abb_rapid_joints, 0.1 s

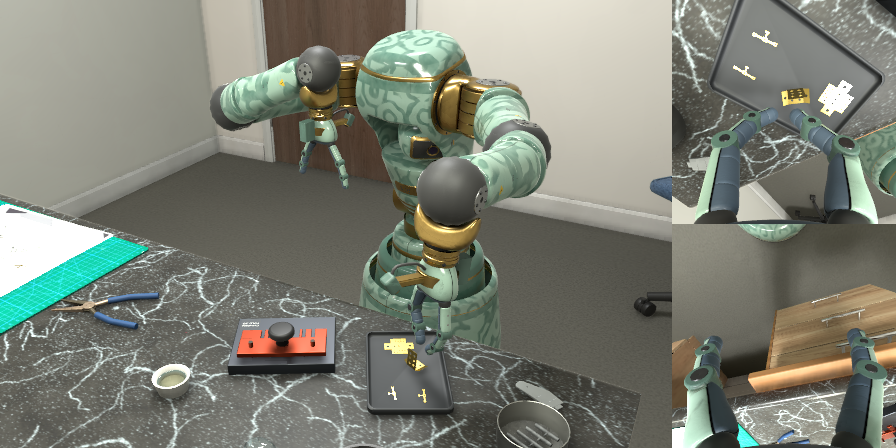R joints 102 11 -66 106 95 -113 6, 356 38 79, 0 0 -100, 0 100 0, 83, tips 0 -50 96, 0 49 97. L joints 108 45 -79 37 84 -94 62, 555 397 43, 14 -4 -99, -35 -94 -1, 8, tips 0 9 96, 0 -9 97. Torso joints 149. Camera 999 718 457, -63 -64 -45, -70 71 -3
T_ROB_R: MoveAbsJ [102.0,10.9,-66.3,106.2,95.3,-112.9,6.1], vmax, fine, tool0;
T_ROB_R: g_MoveTo 83.2;
T_ROB_R: Set_thumb [0.0,-49.5,96.4];
T_ROB_R: Set_index [0.0,49.0,96.9];
T_ROB_L: MoveAbsJ [108.3,44.6,-79.2,36.6,84.0,-93.6,61.6], vmax, fine, tool0;
T_ROB_L: g_MoveTo 7.5;
T_ROB_L: Set_thumb [0.0,9.3,96.3];
T_ROB_L: Set_index [0.0,-9.2,96.9];
Set_torso [149.5];

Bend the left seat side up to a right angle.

T_ROB_L: MoveAbsJ [108.3,45.6,-79.9,37.5,85.5,-92.8,71.3], vmax, fine, tool0;
T_ROB_L: g_MoveTo 7.6;
T_ROB_L: Set_index [0.0,-9.3,96.9];
